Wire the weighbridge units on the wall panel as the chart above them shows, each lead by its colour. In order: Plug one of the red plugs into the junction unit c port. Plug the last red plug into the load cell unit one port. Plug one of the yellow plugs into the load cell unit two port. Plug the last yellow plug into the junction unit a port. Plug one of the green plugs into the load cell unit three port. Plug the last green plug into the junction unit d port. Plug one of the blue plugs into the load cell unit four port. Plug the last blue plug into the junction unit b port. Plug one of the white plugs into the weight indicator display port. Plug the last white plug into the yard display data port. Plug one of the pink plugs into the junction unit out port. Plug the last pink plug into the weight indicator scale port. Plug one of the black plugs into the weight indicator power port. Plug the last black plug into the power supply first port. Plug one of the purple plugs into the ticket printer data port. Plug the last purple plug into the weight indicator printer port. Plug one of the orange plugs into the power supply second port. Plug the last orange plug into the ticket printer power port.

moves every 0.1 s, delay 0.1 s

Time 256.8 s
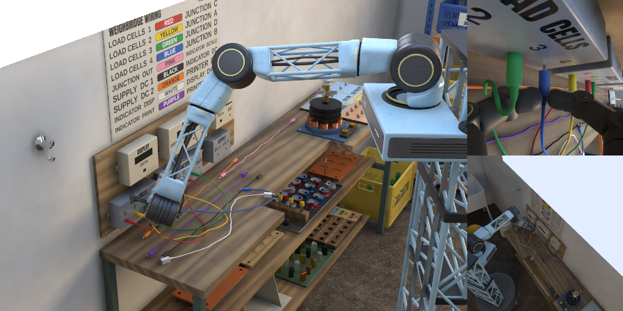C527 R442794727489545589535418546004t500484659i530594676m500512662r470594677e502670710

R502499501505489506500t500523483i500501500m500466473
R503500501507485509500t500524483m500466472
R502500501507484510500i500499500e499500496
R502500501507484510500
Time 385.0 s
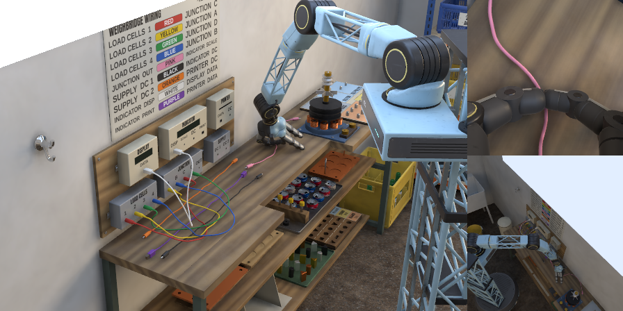C527 R548813884519583552598485489000t500489657i530603674m500506661r470606672e569658798

R534500507501497499500
R534500501501495500500
R534500493500494500500e513486505
R533500488500493500500e519485507
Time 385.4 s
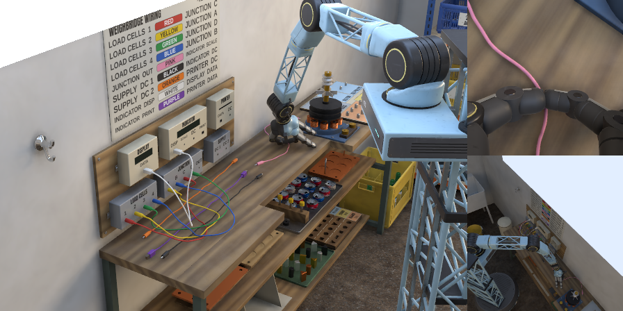C527 R561813887518582554598483494000t500489657i530607671m500506661r470603673e574656801

R532500484500492500500
R530499483500491501500
R530500481500491501500
R530500482500492501500
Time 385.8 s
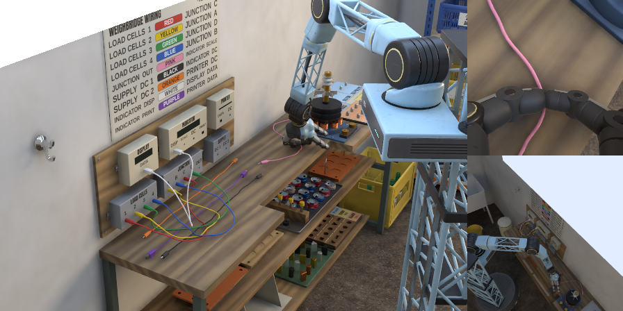C527 R574813880512582555598483505000t500489657i530607671m500506661r470602674e583650804

R526500484500493501500
R521500487500494500500
R512500492500496500500
Rt500506497m500488493
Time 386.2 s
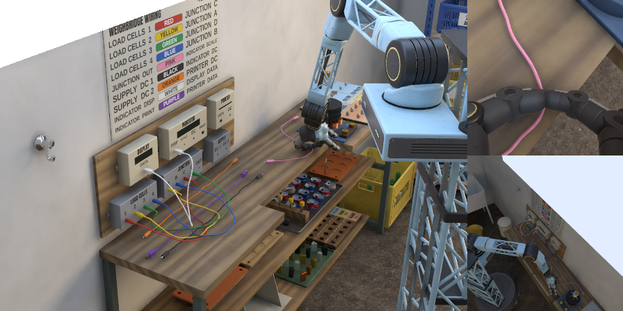C527 R584813874506582556597483514000t500489657i530608671m500506661r470602674e599647808

Rt500504498m500492495
Rt500503498m500493496
hold
hold
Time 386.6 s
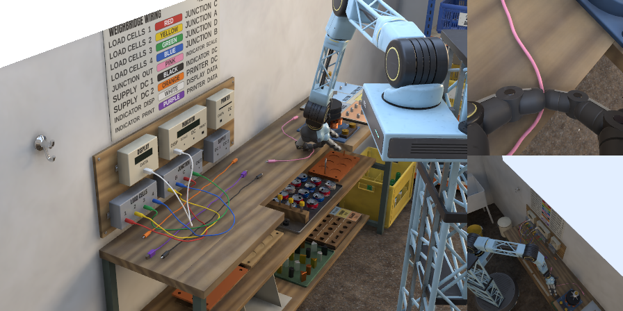C527 R584813874506582556597483515000t500489658i530608671m500506661r470602674e601646808

Rt500502499i500503498m500495497r500510494
Rt500497500i500509493m500502498r500515490
Rt500493500i500509493m500509499r500515490
Rt500492500i500515488m500511499r500517487
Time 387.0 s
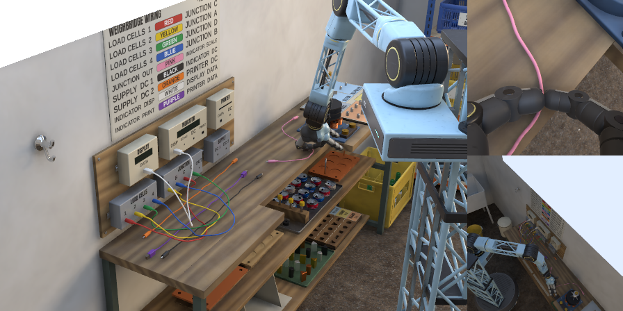C527 R584813874506582556597483515000t500487658i530611668m500508660r470610669e601646808

Ri500515488r500511491
Rr500509493
Ri500505496
Ri500502498
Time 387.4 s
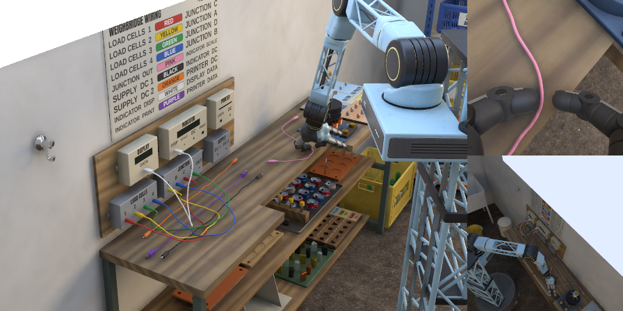C527 R584813874506582556597483515014t500481658i530623658m500518660r470623659e601646808

Rr500502498
hold
hold
R500489499500499500500
R499479498500498500500r500503497
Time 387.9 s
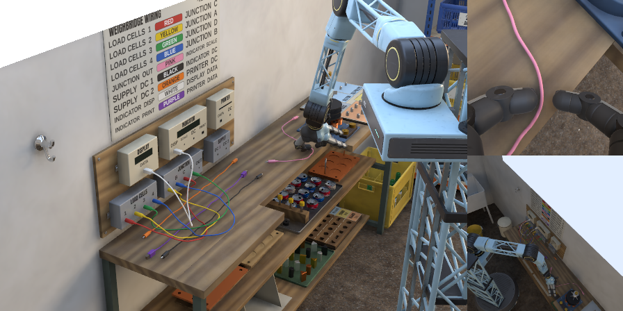C527 R584813874506582556597483515015t500480658i530625657m500518660r470623659e601646808

R495476495500492501500
R490484489499486501500
R488491487499481501500
R487496486499480501500r500502498
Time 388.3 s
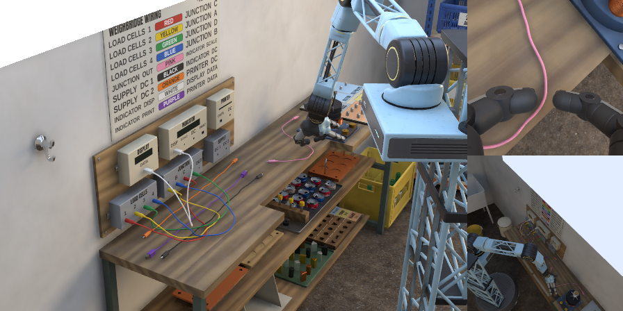C527 R582805871498583556595483528015t500480658i530625657m500518660r470622659e605639808

R487497485499479501500r500503497
R487497486498479501500
R487496487499479501500r500504496
R486497486499479502500
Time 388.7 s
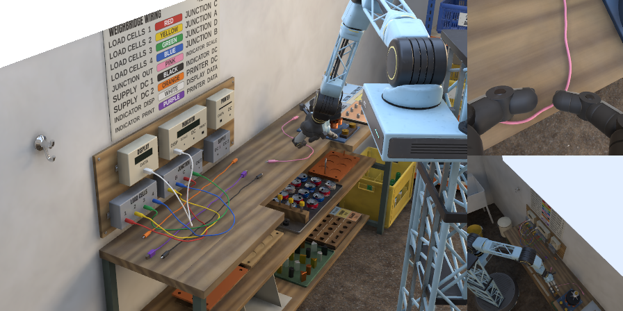C527 R576804866482584552583484554015t500480658i530625657m500518660r470622660e615637809

R486497485499479502500
R487497486498479502500
R487497487498480501500r500503497
R488497488499481501500
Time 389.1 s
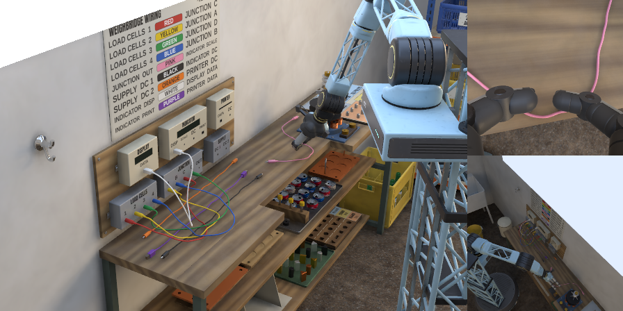C527 R570803860467584543564486575015t500480658i530625657m500518660r470622659e626637809

R491498492499487501500r500504496e517504500
Re503500500
Re492496500
R499500499500500501500e485496500
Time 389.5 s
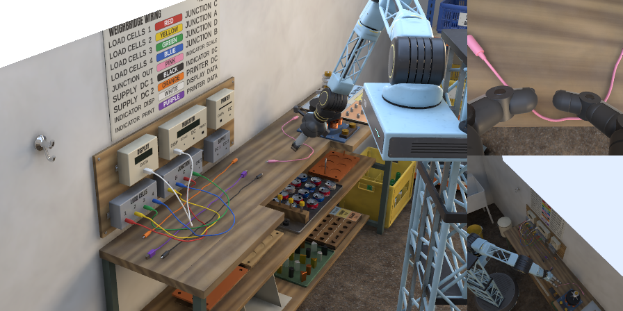C527 R567802857461584537552487584015t500480658i530625657m500518660r470621660e632637809

R500499500e482495500
Re480493499
Re479494499
Re478495499
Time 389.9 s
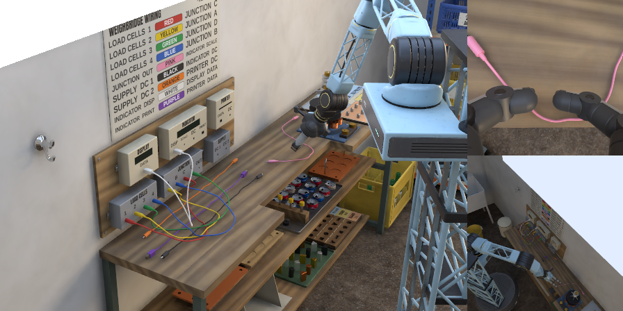C527 R567802857460584537552488584015t500480658i530625657m500518660r470621660e625636809

Re478496499
Re476495498
Re473495497
R500500500e472497497
